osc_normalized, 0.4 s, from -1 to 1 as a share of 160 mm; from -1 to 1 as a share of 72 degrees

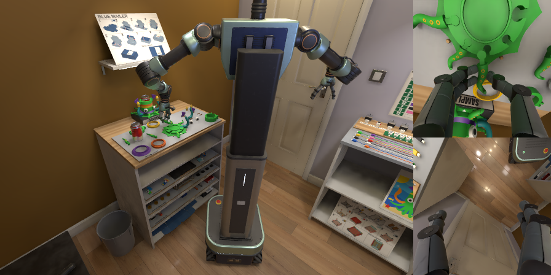R 424 -591 1078, 0 0 -100, 0 100 0, 126, tips 0 -75 146, 12 74 147, -12 74 147. L 282 530 930, 7 13 -99, -89 45 0, 13, tips 0 15 145, 12 -14 147, -12 -15 147. Base. Camera -1016 177 1625, 84 3 -54, 5 -100 1

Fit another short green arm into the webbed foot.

[0.002, 0.002, 0.000, 0.000, 0.000, 0.000, -1.00, 0.000, 0.000, 0.000, 0.000, 0.000, 0.000, 0.000, 0.000, 0.000, -0.055, 0.018, -0.075, 0.002, 0.002, 0.012, 1.00, 0.000, 0.000, 0.000, 0.000, 0.000, 0.000, 0.000, 0.000, 0.000, 0.000, 0.000, 0.000]
